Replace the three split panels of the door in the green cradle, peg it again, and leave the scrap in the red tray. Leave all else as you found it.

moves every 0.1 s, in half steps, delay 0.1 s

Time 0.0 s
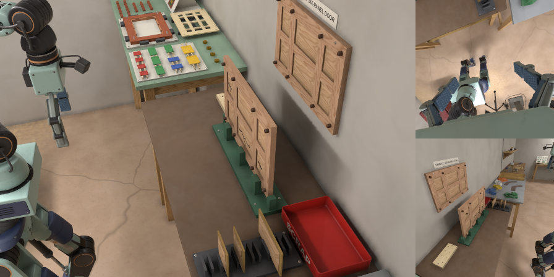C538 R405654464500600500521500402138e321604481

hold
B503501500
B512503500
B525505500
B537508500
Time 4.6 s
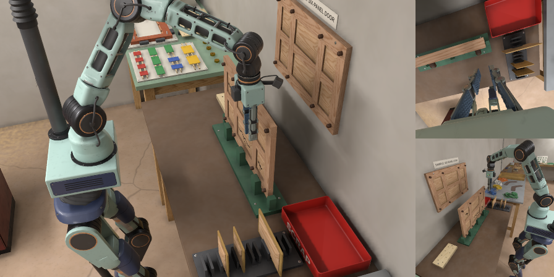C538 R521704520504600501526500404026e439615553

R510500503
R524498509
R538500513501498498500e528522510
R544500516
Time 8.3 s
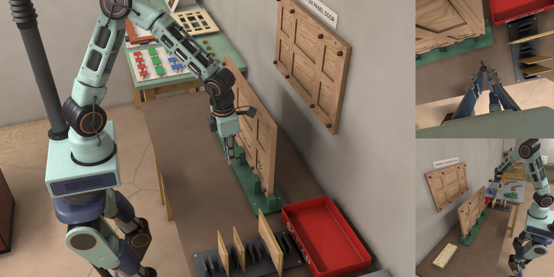C538 R506731519509600503527501404012e433612551

R505606512e569548520
R508608512500500503500e571554514
R511608512500500503500
R511606512499500502500
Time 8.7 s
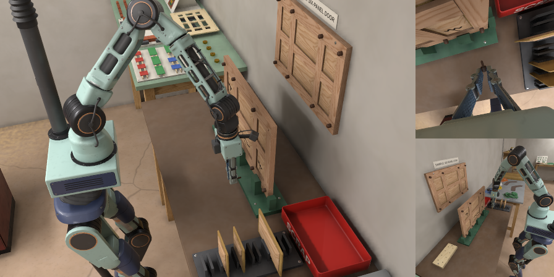C538 R507755522506600503527501404012e448622555

R510606510499500502500
R509598508
R506592505
R503568503e536542491
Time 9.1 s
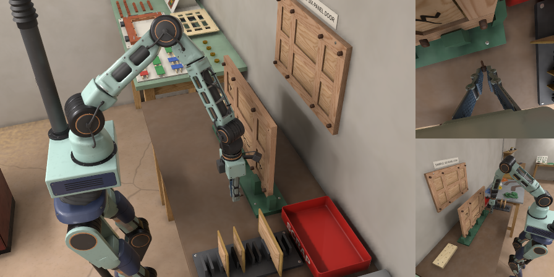C538 R509778524504600502528501404012e462636554

R502544501501500498510
R500520503
hold
R500500500
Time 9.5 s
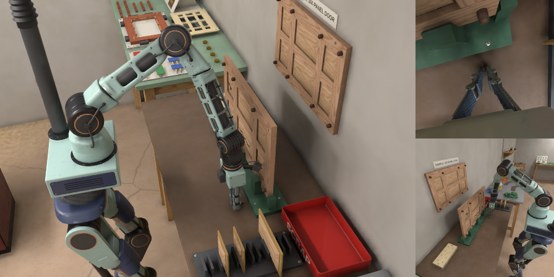C538 R509786524505600503528501404012e468643552

hold
R500500500
hold
hold
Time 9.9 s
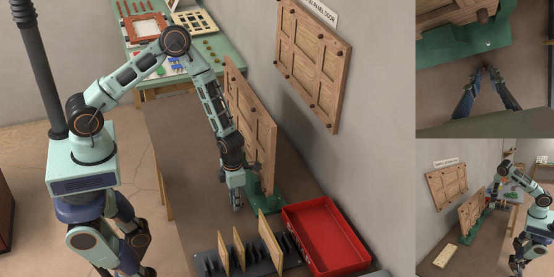C538 R509786524505600503528501404022e468643552

hold
hold
R500482500
R500460500500500500503
R498430506
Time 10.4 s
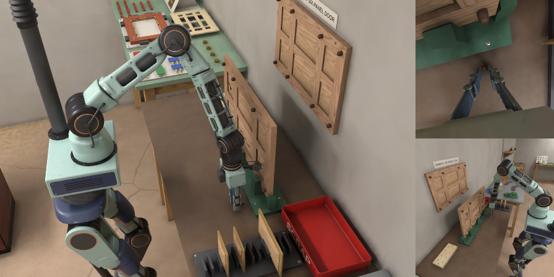C538 R510785524505600503528501404022e467642552

R495410512
R496400520e438446532
R494398526499500502500
R495398532
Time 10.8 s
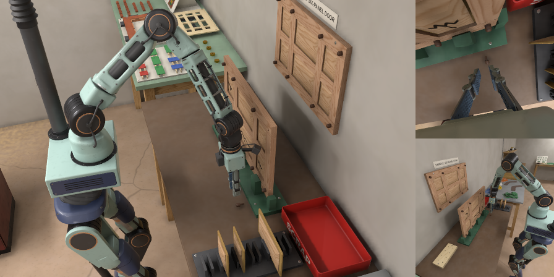C538 R509766527506600503528501404025e456630557

R495398535
R496398536
R499400538e436464512
R503400541e441470509
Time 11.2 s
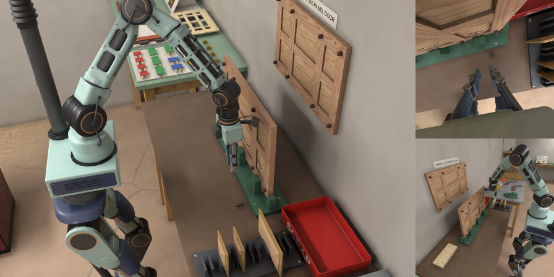C538 R508744534506600502528501404025e441619560

R506400543e448472504
R514402543
R521406541
R534412541
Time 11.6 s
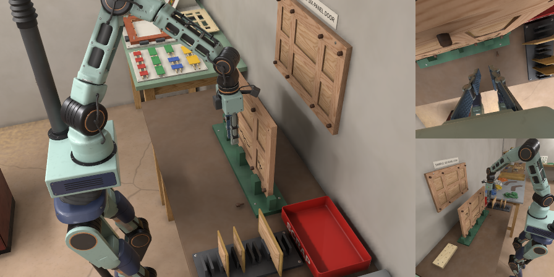C538 R509722543506600502527501404025e429613561

R544422538
R546444530
R537468518
R522488508
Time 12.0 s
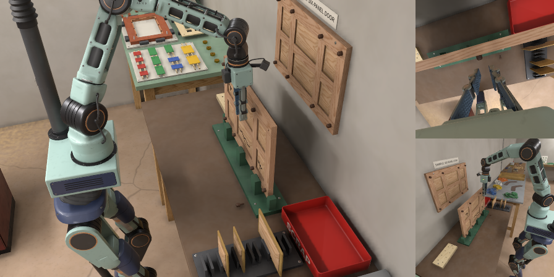C538 R517706551505600502527500404025e429613562

hold
hold
hold
R510500503
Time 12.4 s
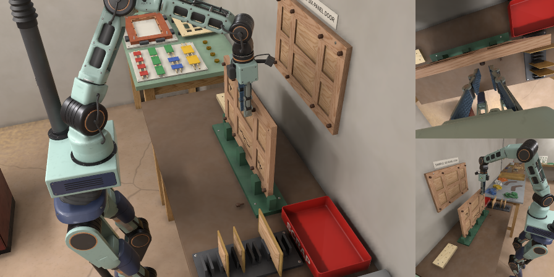C538 R520704552505600502527501404025e431615563

R519502505
R521502507e520518514
R516502506499500502500e515516513
R510500503
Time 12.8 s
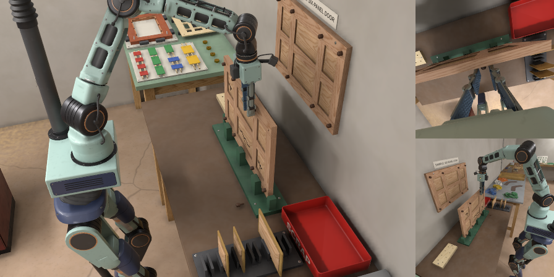C538 R523705552505600502527501404025e434617564

hold
hold
R500500500501500498474
hold
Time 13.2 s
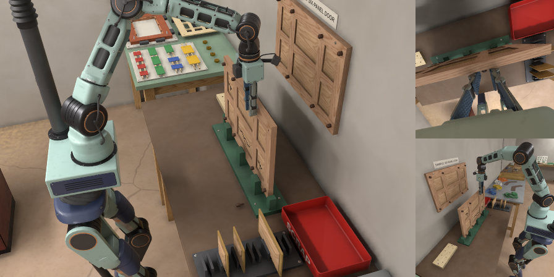C538 R524705553504600501527500404025e436618565

hold
hold
hold
hold
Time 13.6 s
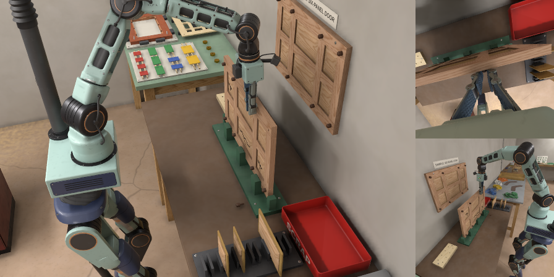C538 R524705553505600502527501404012e435618565

hold
hold
R491500498500502497500
R481502495501502493500
R472504493503500490500
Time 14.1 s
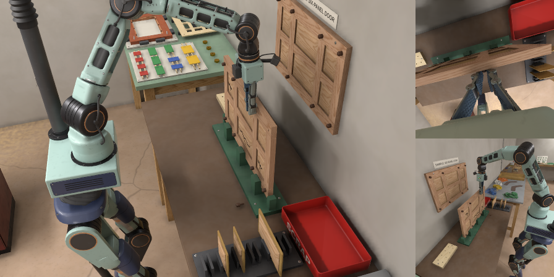C538 R524705553506600502527500404012e434617564

R471504491502498491500
R472504493501500496500
R474504494
R471504491500500503500
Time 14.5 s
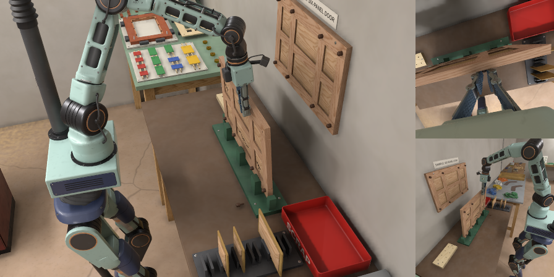C538 R519705551513599503527500404012e425611561

R472504493
R487502497
hold
hold
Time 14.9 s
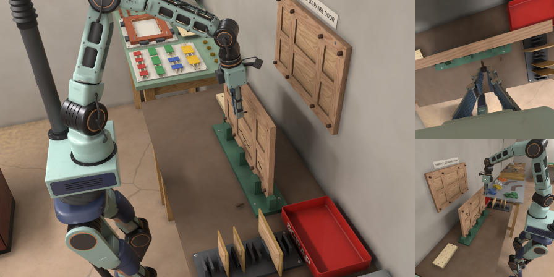C538 R514706550512599504527500404012e422609558

hold
R484500492
R466502482
R451520465
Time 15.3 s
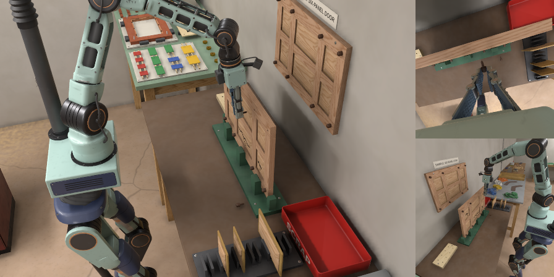C538 R512706550512599503527500404012e421609558

R445542450e476486473
R457564439500500503500
R474578437499500504500
R493586440
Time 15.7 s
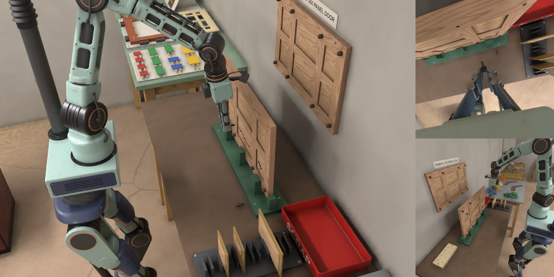C538 R502714540512599504527501404012e417606552

R503590443497500503500
R509590445497500503500
R513594446
R516592449499500502500e587548499
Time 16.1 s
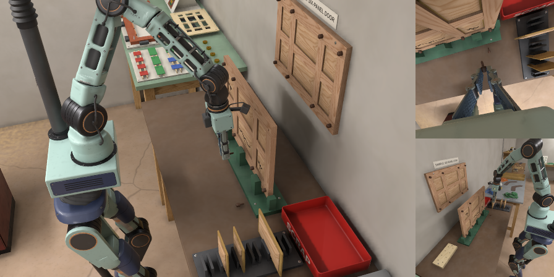C538 R501734527508600503527501404012e431612554

R518592450499500502500e586552493
R518594453499500502500e584556483
R518596456499500502500e579560477
R517596460e573562472
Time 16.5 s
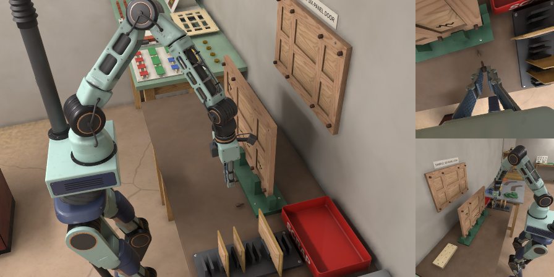C538 R505755516506600503527501404012e451623552

R516598464499500502500
R513594475
R508586484
R504566493
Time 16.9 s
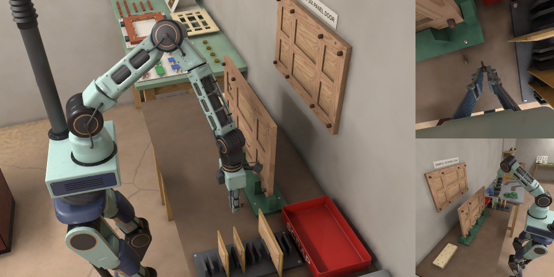C538 R508776509504600502527501404012e466638546

R501540498500500497510
R500520500
hold
hold
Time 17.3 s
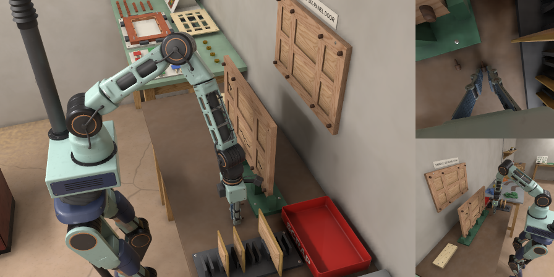C538 R509786508505600502527501404018e471644542

hold
hold
R500482500
R500462503500500500504
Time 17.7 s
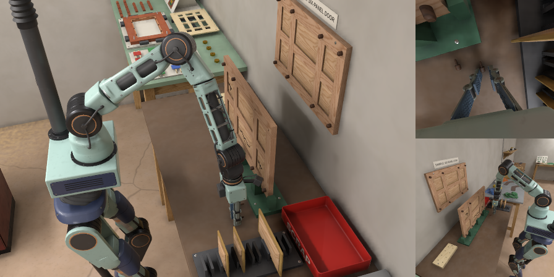C538 R509786508505600502527501404022e471644542

R497436516e469462531
R494420529
R492414548
R488420562
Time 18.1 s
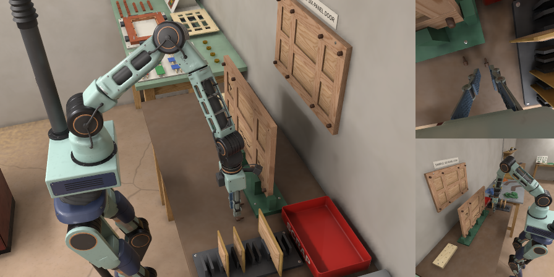C538 R508774511505600502527501404026e464636547

R484428573
R484432580
R482436581e434466549
R483440584
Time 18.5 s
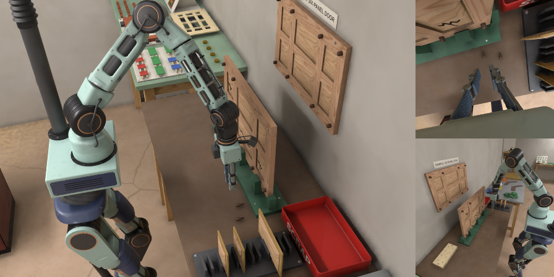C538 R505757526506600502527500404026e450624557

R480442587
R481444586
R480444587
R482446588
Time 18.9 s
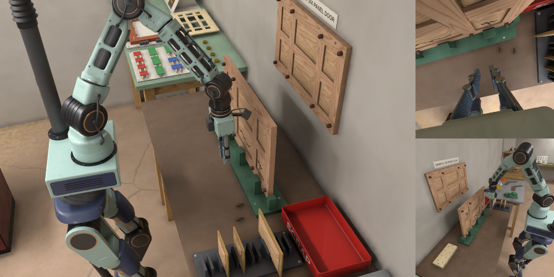C538 R501744544505600502527500404026e434617565

R483446590e442486520
R485446591
R487448588
R489444589
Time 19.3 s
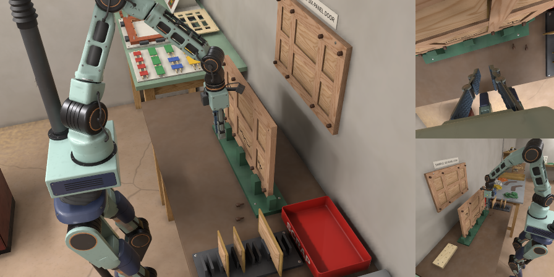C538 R498732563505600502527500404026e421613569

R493444587
R497446586e478504521
R504444586
R513442588
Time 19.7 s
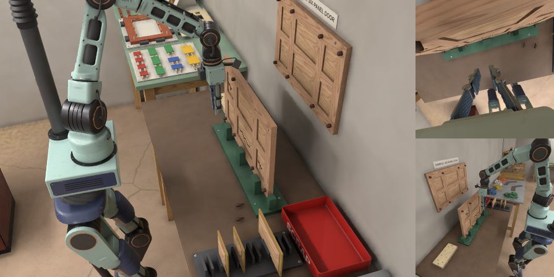C538 R496720582505600502527500404026e414613571

R527444577
R539450566
R538464545
R533478522
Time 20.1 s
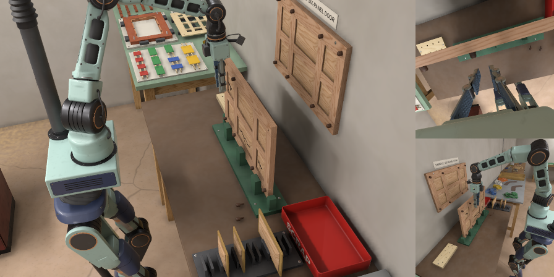C538 R502707599505600501527500404026e415616577

R519490508
R507498504500500500500
hold
hold
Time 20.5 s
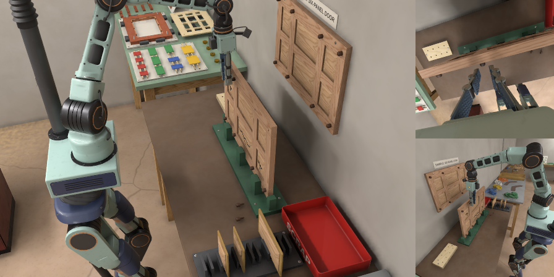C538 R506705603505600501527500404026e419619580

R510500500
R516500503
R517500504502500501500
R515500504
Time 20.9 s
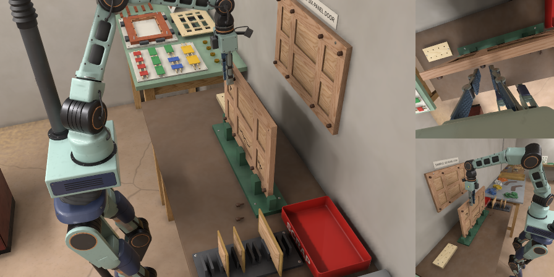C538 R508705603505600501527500404026e421620580

R510500503
hold
hold
R500500497500500500474
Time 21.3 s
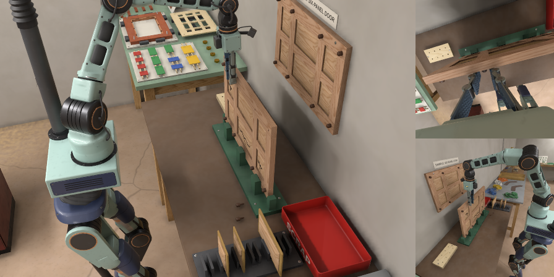C538 R510705604504600502527501404026e423621581

hold
R500500500
hold
hold
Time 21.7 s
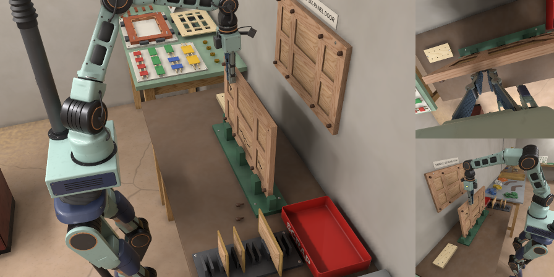C538 R510705603504600502527501404013e423621581

hold
hold
hold
R491500498501500496500
R481502495502500491500
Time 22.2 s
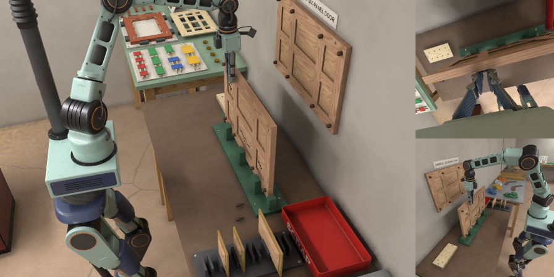C538 R510705603504600502527501404012e423621581

R472502493502500491500e456478487
R471504491502500491500
R474504494
R472502493
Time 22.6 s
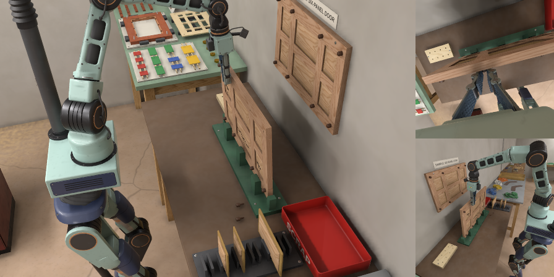C538 R506705602511599504527501404011e415616578

R469502490
R472502493
R488502495
hold
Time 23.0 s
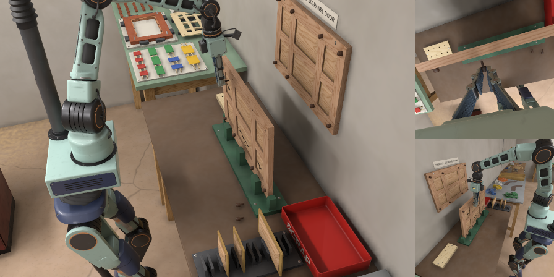C538 R500706601512599504527501404011e410613574

R500500500
hold
hold
R486500499
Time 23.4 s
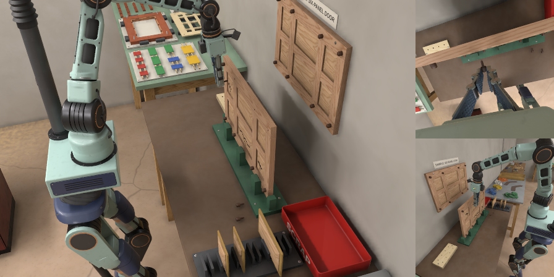C538 R500706601511599504527500404011e410613574

R467502496
R444518498
R432540504
R435560516499500502500e471498504
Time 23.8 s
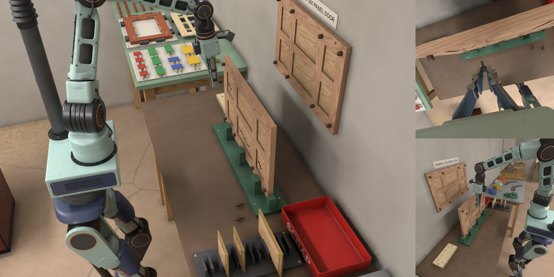C538 R493707600511599504527501404011e406611571

R446578525499500504500e484512529
R462588534e499524546
R474590535500500503500
R480594538500500503500
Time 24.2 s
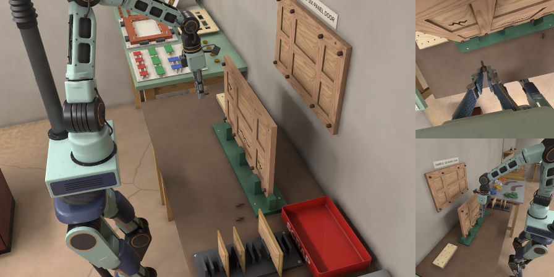C538 R481723606510599503527500404011e402612575

R483596540499500504500
R488596540
R491594539500500503500e524552556
R492594538e524554553
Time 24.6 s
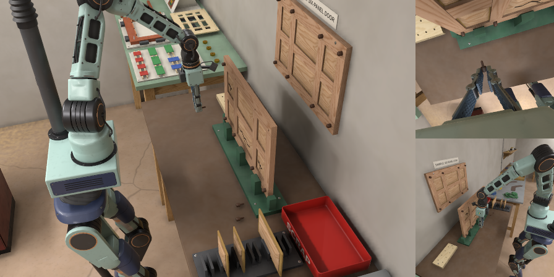C538 R477744614507600502527500404011e406622588

R494596536500500503500e529558550
R495598532e532560547
R496596527502500501500e531560541
R497594523e532558534
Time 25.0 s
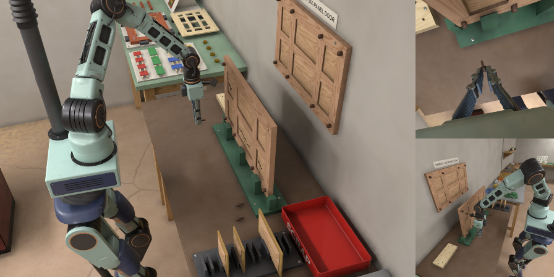C538 R476765622505600501527500404011e412635600

R499588514e531556528
R499564507e524540518
R500540503503500500510e516524508
R500518500
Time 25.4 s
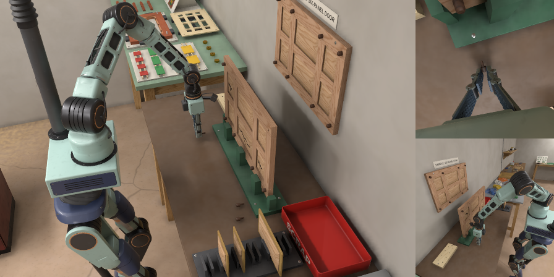C538 R475784625504600502527500404011e418647606

hold
hold
hold
R500500500
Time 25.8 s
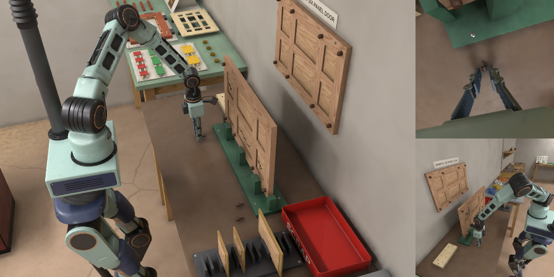C538 R475786625504600502527501404022e419648606

hold
hold
R500484500
R500462500500500500504
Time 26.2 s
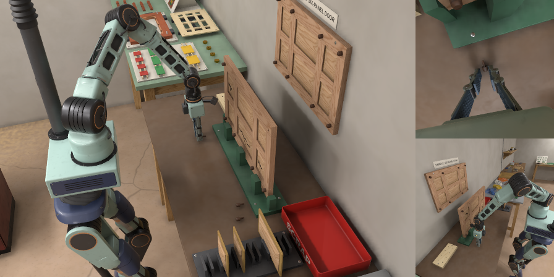C538 R476786625504600502527501404022e419648606

R503432500
R504410501
R506402502
R510396503e468454473
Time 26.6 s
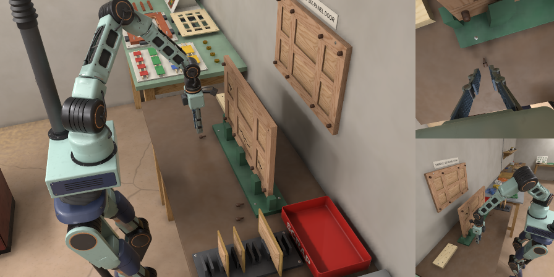C538 R476773625505600503527502404026e415640602

R513396503e472460474
R515396504e477462471
R516398506e484466472
R519398505e489470473
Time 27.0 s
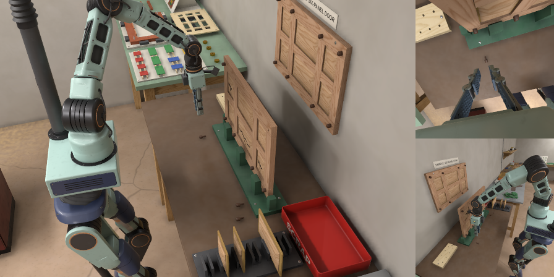C538 R479750626505600503527501404026e409630596

R525396508
R526398509
R532402511
R541402513
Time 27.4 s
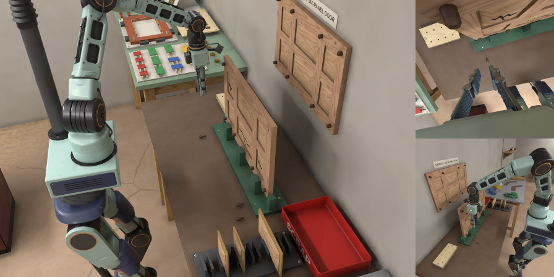C538 R483728627505600503527501404026e407623590

R550414512
R554426516e536516509
R550450515
R537474512500498500500
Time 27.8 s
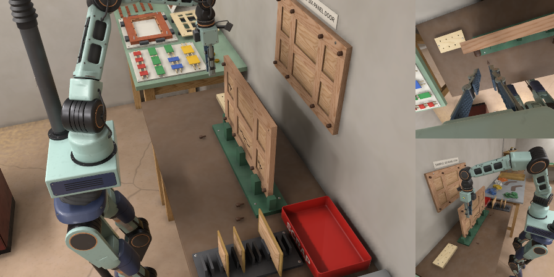C538 R493708630505600502526501404026e413624588

R522490508
hold
hold
hold
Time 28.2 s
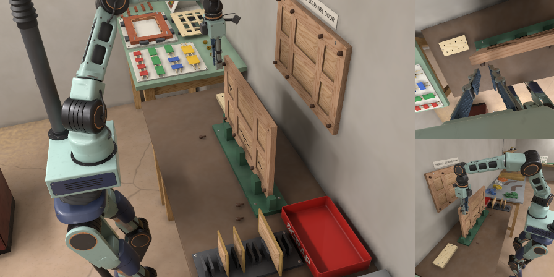C538 R499704631504600502527501404026e417626590

R509500502
R517502504
R519502505
R516500506
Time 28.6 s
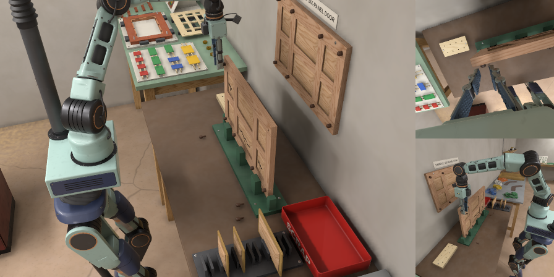C538 R500705632505600502527501404026e419627590

hold
hold
R500500500
R500500500500500500474
